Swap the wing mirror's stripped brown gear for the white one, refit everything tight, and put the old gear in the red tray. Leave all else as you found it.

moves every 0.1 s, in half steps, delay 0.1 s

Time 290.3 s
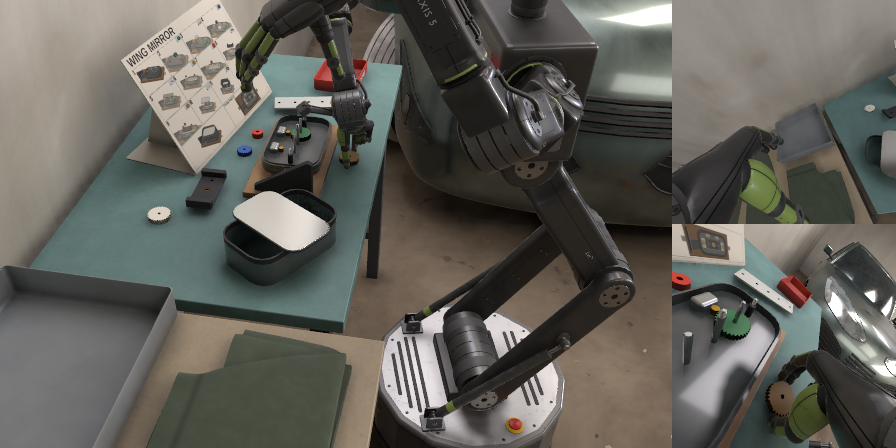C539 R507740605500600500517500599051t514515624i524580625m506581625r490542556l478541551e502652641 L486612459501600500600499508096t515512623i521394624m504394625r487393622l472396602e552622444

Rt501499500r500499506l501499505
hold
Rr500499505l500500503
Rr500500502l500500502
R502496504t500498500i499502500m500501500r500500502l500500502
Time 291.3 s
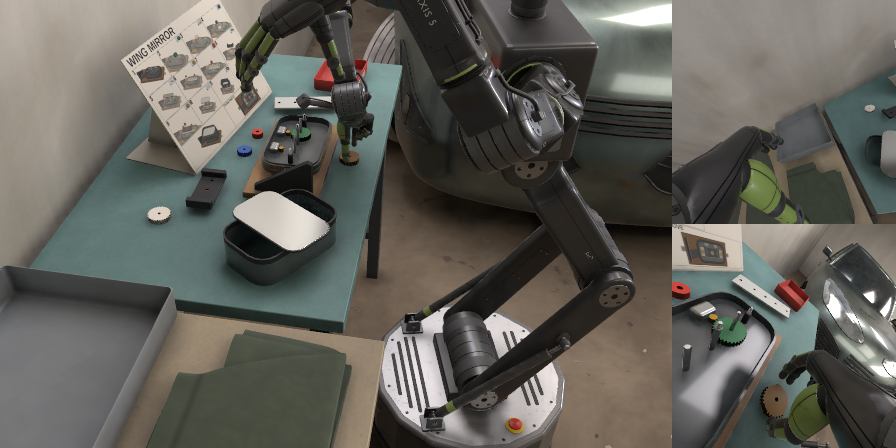C539 R507734605500600500517500599055t515512624i523582625m506581625r490540566l478540559e503648642 L486612459501600500600499508096t515512623i521394624m504394625r487393622l472396602e552622444

R503436501
R501436502
R501436502
R501442502
R501450502
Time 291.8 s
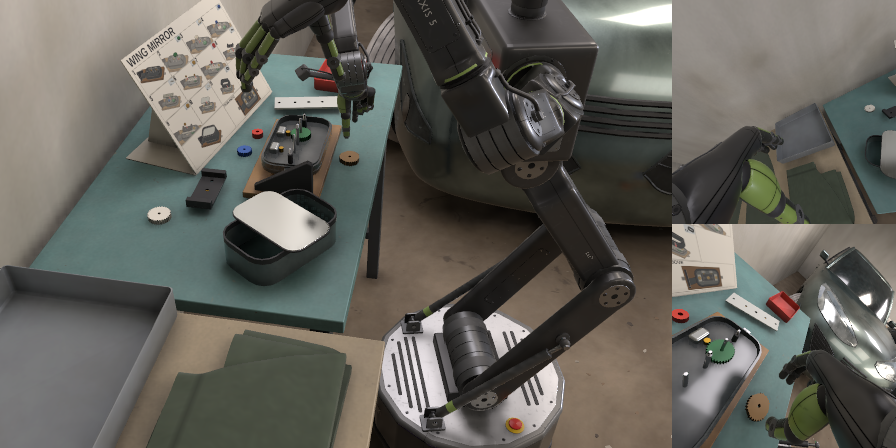C539 R507717605500600500517500599055t515512624i523582625m506581625r490540566l478540559e505637646 L487612459501600500600499508096t515512623i521394624m504394625r487393622l472396602e552622444

R501462502e509466500
R501472502e507468497
R503484501e504480500
hold
hold
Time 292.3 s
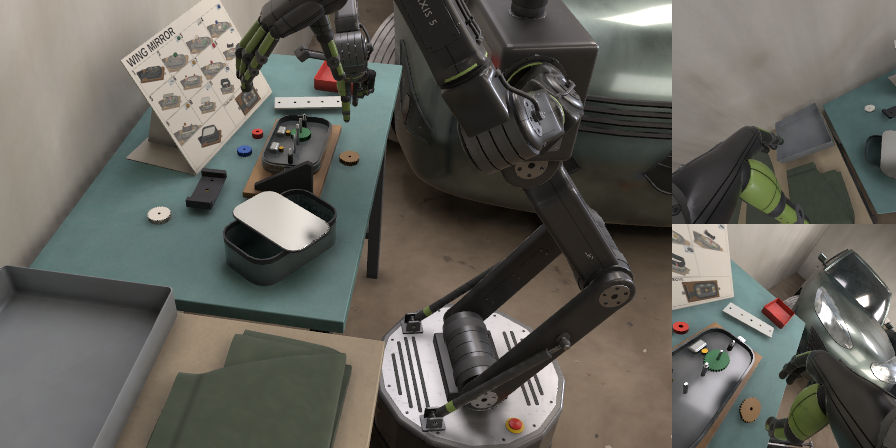C539 R507708605500600500517500599055t515512624i523582625m506581625r490540566l478540559e508630647 L487612459501600500600499508096t515512623i521394624m504394625r487393622l472396602e552622444

hold
R501498502
hold
B500500506
B500500517
B500499532
B501499545
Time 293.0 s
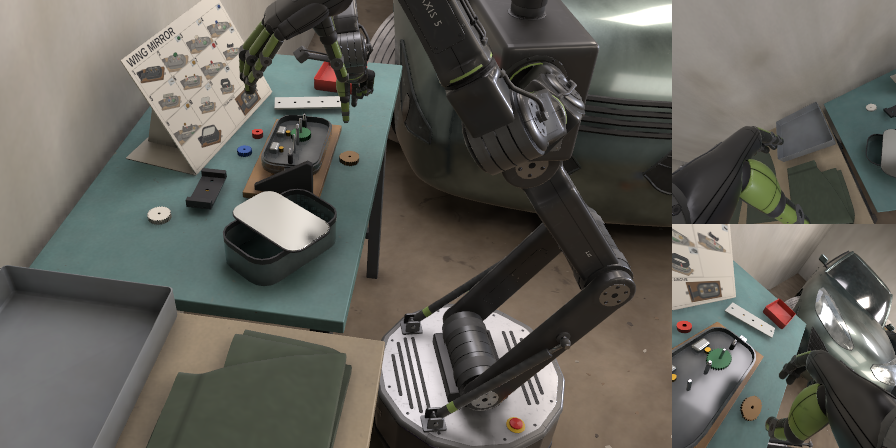C539 R506708603500600500515500599055t515512624i523582625m506581625r490540566l478540559e506630645 L489612457501600500599499510096t515512623i521394624m504394625r487393622l472396602e555622444

B501499556
B501499565
B501499571
B501499574
B501499574
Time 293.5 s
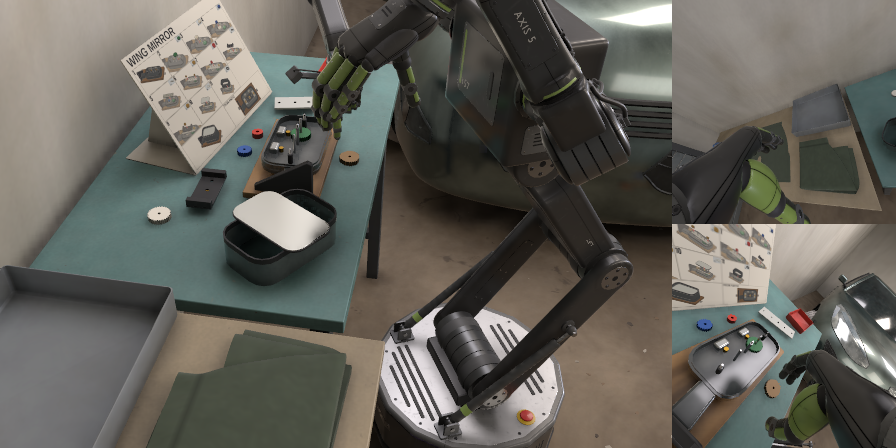C539 R500708584500600500493500600055t515512624i523582625m506581625r490540566l478540559e490630625 L514612438501600501595499532096t515512623i521394624m504394625r487393622l472396602e581622439

B501498570
B501499563
B500499554
B500499543
B500499530
